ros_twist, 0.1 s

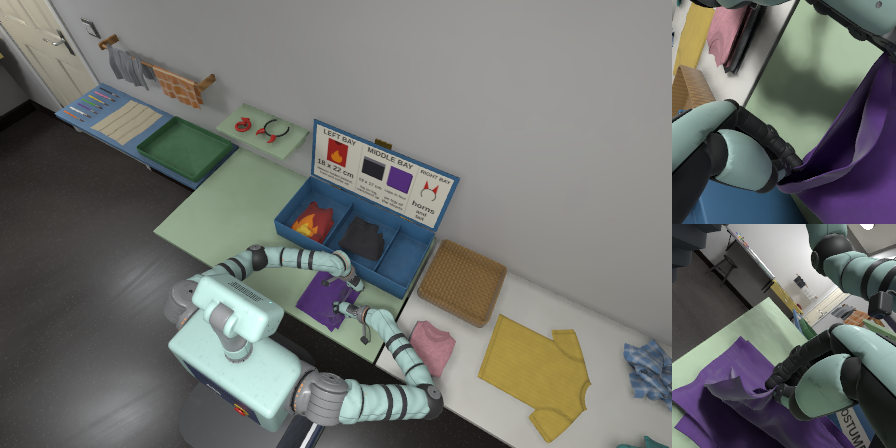R 368 -93 67, 0 45 -90, -1 90 45, 0, tips 9 41 101, 18 43 103, 4 50 105. L 485 -95 68, 24 21 -95, 0 98 22, 0, tips 8 -44 100, 17 -39 103, 3 -51 106. Base. Camera -60 -332 1385, 48 28 -83, 51 -86 1

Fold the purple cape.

right_twist: {linear: {x: 0.002, y: -0.018, z: -0.053}, angular: {x: 0.04, y: 0.02, z: 0.00}}
right_gripper: {position: 0.000}
right_thumb: {thumb_x: 0.000, thumb_y: 0.000, thumb_z: 0.000}
right_index: {index_x: 0.000, index_y: 0.000, index_z: 0.000}
right_middle: {middle_x: 0.000, middle_y: 0.000, middle_z: 0.000}
left_twist: {linear: {x: 0.000, y: -0.017, z: -0.053}, angular: {x: 0.06, y: -0.03, z: 0.00}}
left_gripper: {position: 0.000}
left_thumb: {thumb_x: 0.000, thumb_y: 0.000, thumb_z: 0.000}
left_index: {index_x: 0.000, index_y: 0.000, index_z: 0.000}
left_middle: {middle_x: 0.000, middle_y: 0.000, middle_z: 0.000}
cmd_vel: {linear: {x: 0.000, y: 0.000}, angular: {z: 0.00}}
